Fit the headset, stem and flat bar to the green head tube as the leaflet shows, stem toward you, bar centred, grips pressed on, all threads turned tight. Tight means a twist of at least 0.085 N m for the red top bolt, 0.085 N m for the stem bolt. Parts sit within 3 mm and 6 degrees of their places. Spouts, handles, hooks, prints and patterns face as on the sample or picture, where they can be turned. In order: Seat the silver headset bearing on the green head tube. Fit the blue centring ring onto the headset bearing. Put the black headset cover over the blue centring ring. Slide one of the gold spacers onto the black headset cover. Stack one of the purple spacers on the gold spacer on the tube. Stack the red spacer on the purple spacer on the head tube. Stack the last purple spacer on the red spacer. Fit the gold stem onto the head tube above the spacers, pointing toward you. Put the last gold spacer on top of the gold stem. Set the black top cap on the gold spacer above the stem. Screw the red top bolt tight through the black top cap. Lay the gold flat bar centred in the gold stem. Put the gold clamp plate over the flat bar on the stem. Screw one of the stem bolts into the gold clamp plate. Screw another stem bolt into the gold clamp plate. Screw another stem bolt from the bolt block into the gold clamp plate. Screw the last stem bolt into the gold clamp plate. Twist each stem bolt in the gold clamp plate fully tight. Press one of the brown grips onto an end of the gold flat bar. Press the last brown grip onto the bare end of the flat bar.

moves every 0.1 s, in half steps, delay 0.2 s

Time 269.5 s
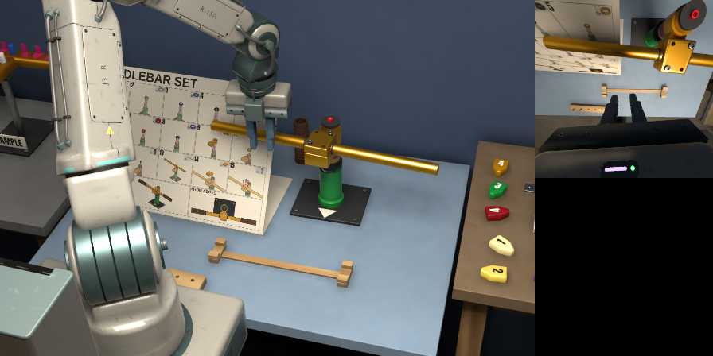C539 R480713534500600500599500488021e430600487

R399552458500428500500
R401558457500430500500
R401564457498430501503
R404568459498432501500
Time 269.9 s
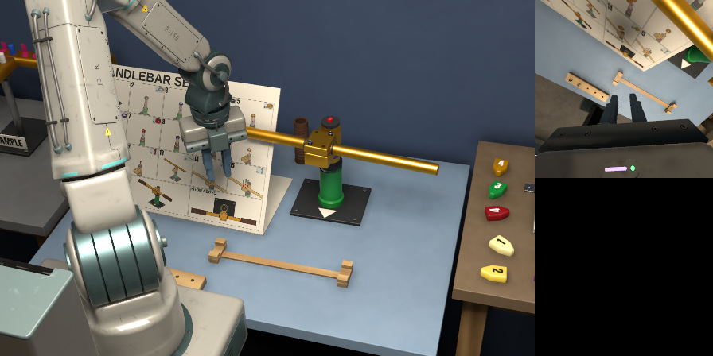C539 R460723525500600501592500538021e426595481

R407568462500434500500
R414570464500438500500
R421572467500444500500
R433574472500452500500
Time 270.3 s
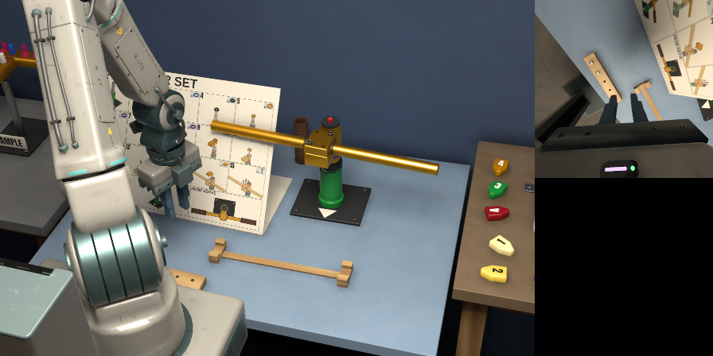C539 R440737517500600500563500578024e424598483

R448572477501462502500
R470560487501478502500
R488544496
R497522499
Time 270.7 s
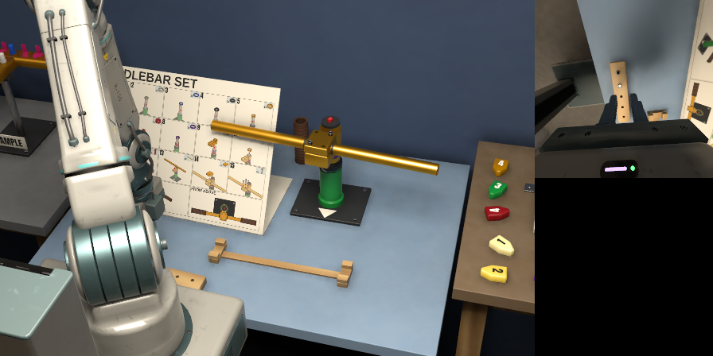C539 R425754510500600500530500595024e424609496

R500508500500500500500
hold
hold
R500498500
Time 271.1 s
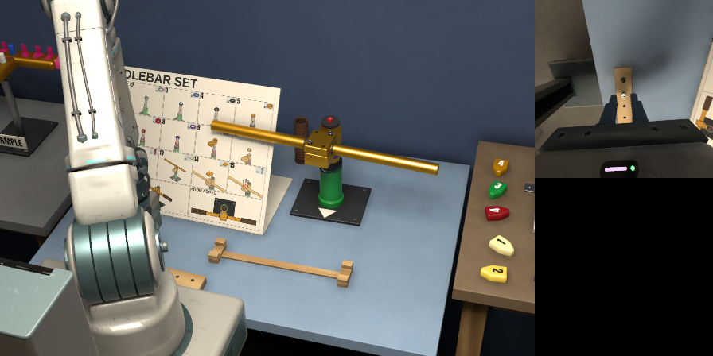C539 R424758510500600500528500596024e425611499

hold
R500498500
hold
hold
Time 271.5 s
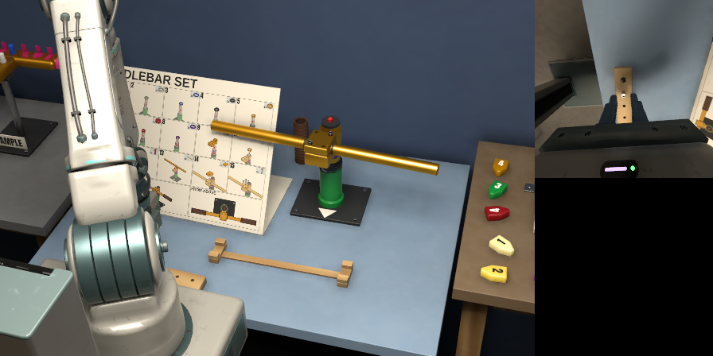C539 R424758510500600500529500596024e425611499

R502510499
R504522499
R504526499
R502522499
R500512500
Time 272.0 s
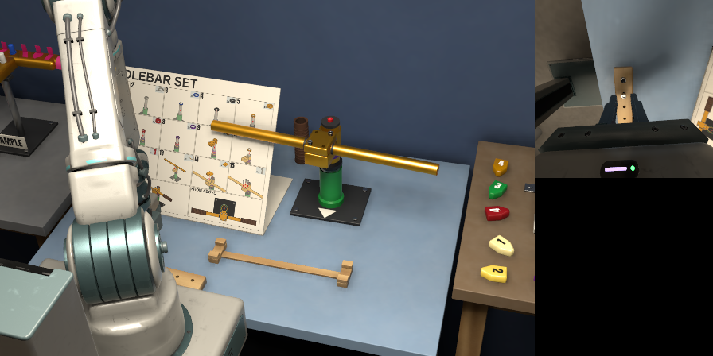C539 R424761510500600500529500596024e427614502

hold
hold
R499500498
hold
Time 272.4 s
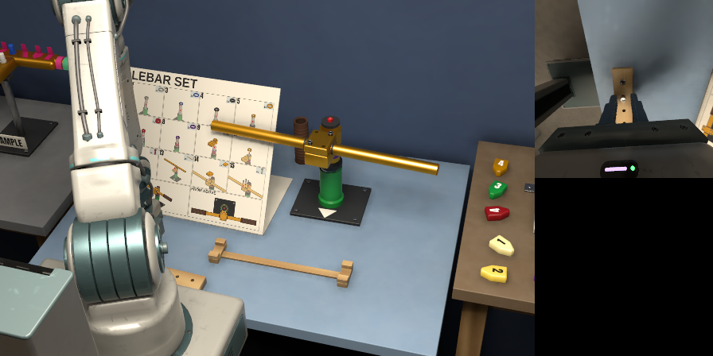C539 R424763510500600500529500596024e428616503

hold
R502500499500500500476
hold
hold
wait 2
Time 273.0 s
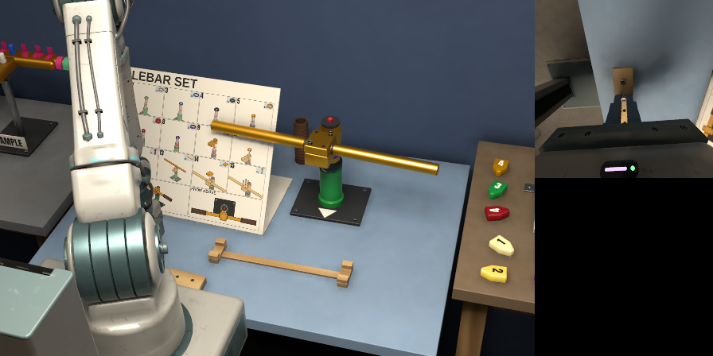C539 R425763509500600500529500596009e428616503

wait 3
R500502500
hold
hold
R500484500
R500464500500498500500
R509442501500490500500
R522430507500480500500
R544420517500460500500
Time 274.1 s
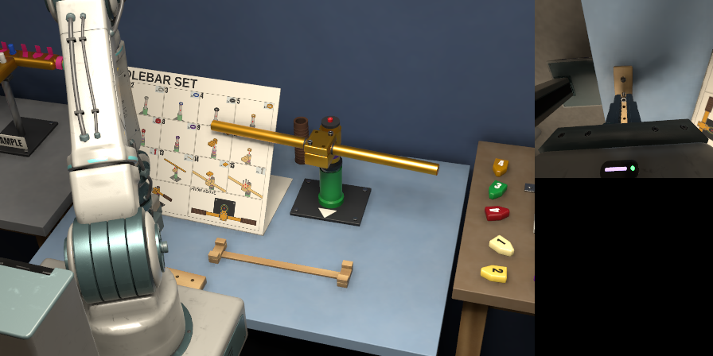C539 R425756510500600500526500597009e426610498

R562414521500440500500
R573414524500430500500
R579420526499428498500
R577426529499428498500
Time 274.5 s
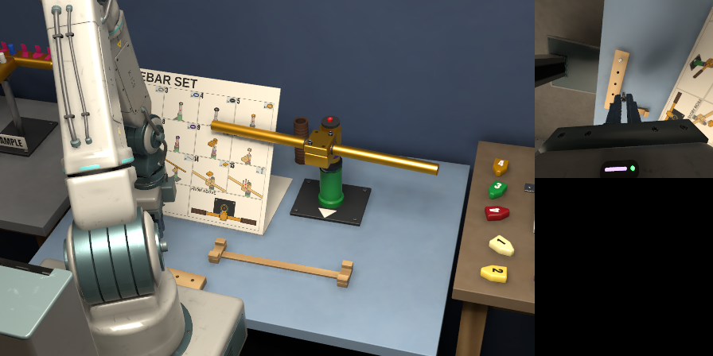C539 R436739514499600501488499599009e431597484

R575430529499428498500
R577436527499428498500
R576440525499428498500
R575442528500428500500
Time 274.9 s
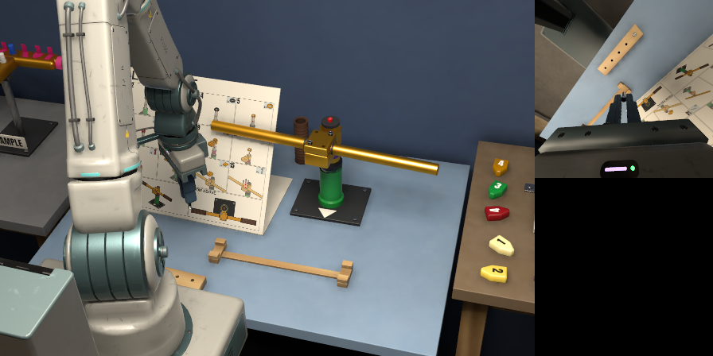C539 R450726519500600500446500584009e439592476

R575444528500428500500
R577450527498428501500
R577454527499428498500
R575458528499426498500
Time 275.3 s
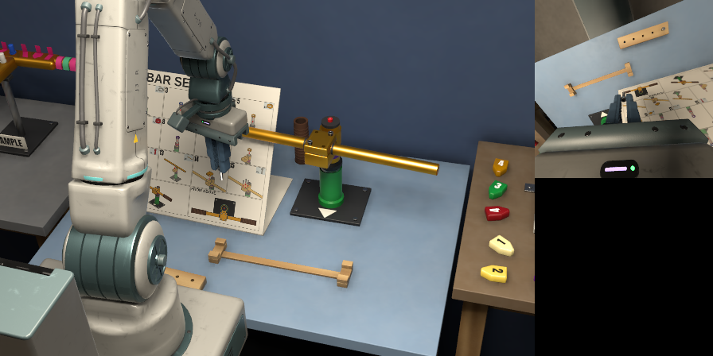C539 R466714525500600500411500546009e448589469

R575462528500426500500
R575466528500428500500
R577470527500428500500
R575474528500428500500
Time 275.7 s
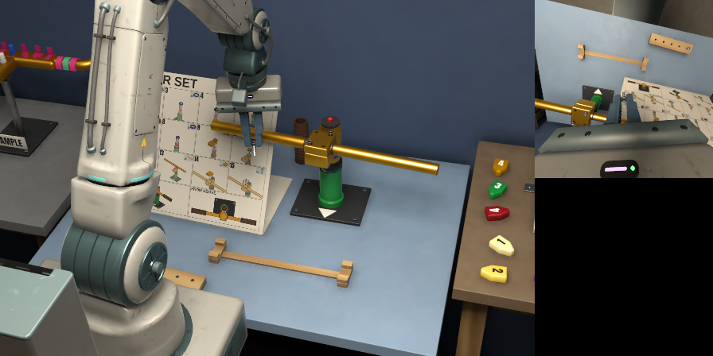C539 R482705530500600500400500495009e456589468

R575478528500426500500
R575482528499426498500
R574488526499428498500
R565500524500436500500
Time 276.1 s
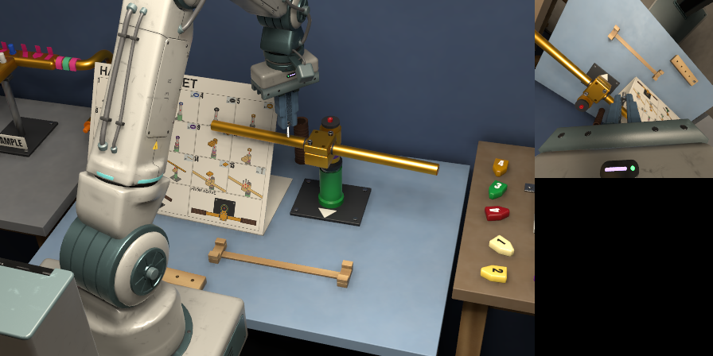C539 R499700537500600500420499441009e467593470

R555516519500448500500
R534528512502468499500
R513532506
R501522502
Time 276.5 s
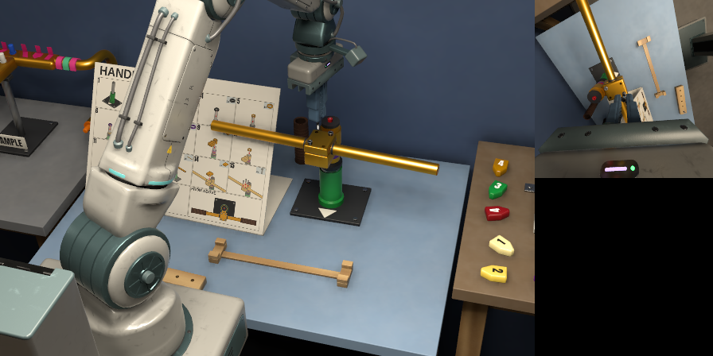C539 R510701541500600499445499416009e475597472

R500510500500500500500
hold
hold
R501510497
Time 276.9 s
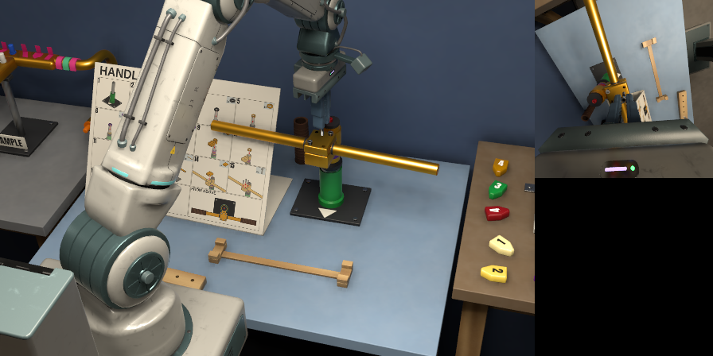C539 R511705541500600500448500415009e477600474

R503522497
R505526496
R503522497
R501518497
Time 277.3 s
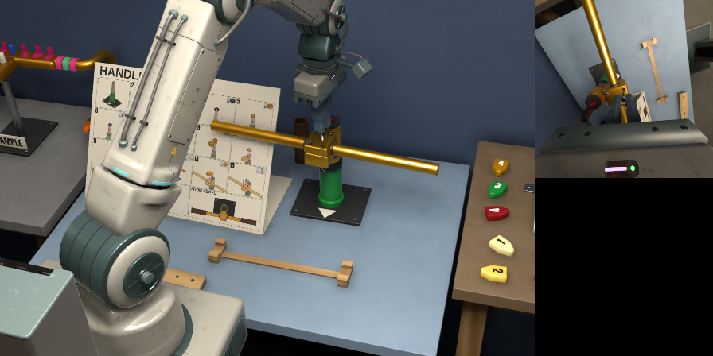C539 R511708541500600500447500415009e478600474

R500516500
hold
R500504500
hold
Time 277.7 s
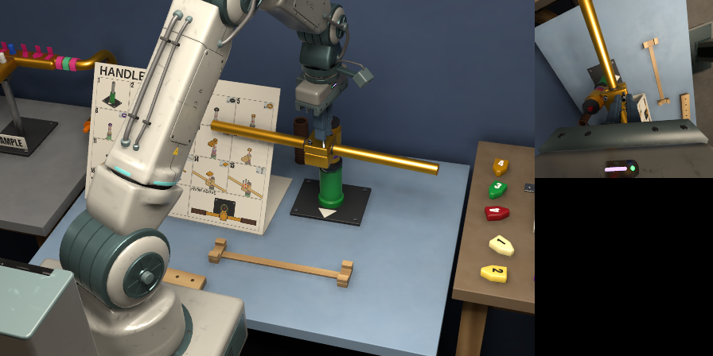C539 R511712541500600500447500415009e479602476

hold
R500510500
R500518500
R500522500
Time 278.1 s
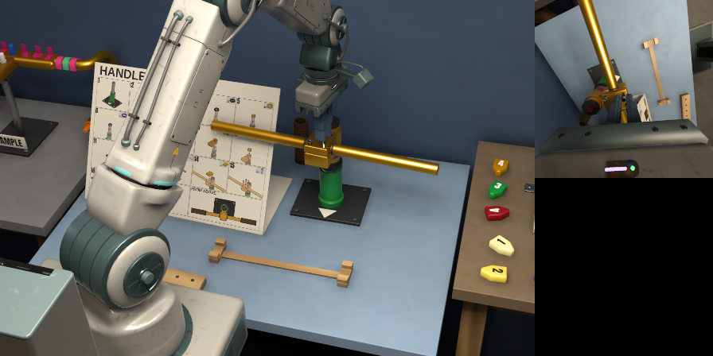C539 R511712540500600500447500415009e479602476

R500518500
R500510500
hold
hold
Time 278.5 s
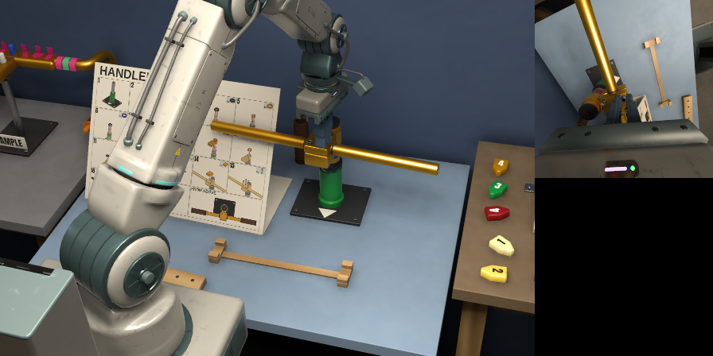C539 R511716540500600500447500415009e480603477

hold
R500502500
hold
hold
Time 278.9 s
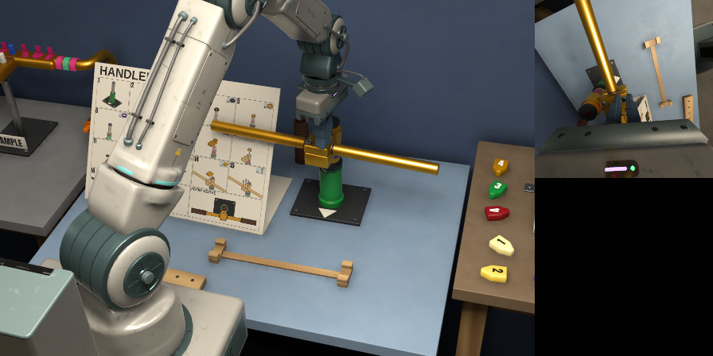C539 R511716541500600500447500415009e480604478

R500502500498546501500
R502502499500594500500
R502502499500618500500
R502502499500620500500
R504502499500620500500
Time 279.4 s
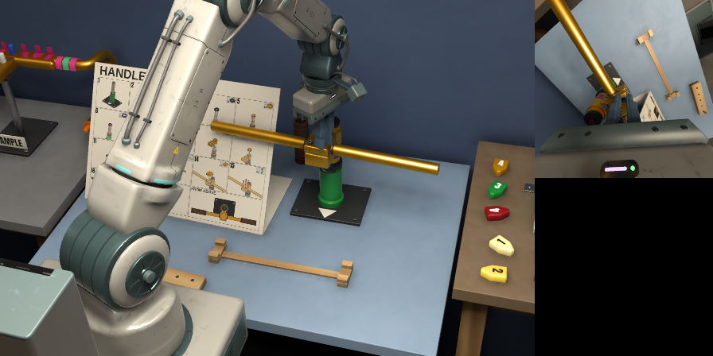C539 R512716540500600500424500435009e478603479

R504502499500620500500
R504502499500620500500
R504500499500620500500
R504500499499620498500
